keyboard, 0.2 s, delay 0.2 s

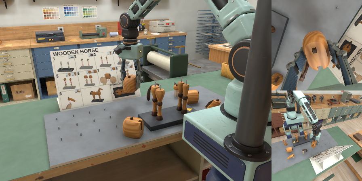R -28 349 985, -1 100 1, -91 -1 41, 58. Base. Camera 479, -1 37 93, 100 2 0

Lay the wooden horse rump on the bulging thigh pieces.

> d20 r26 s28 e8 x10
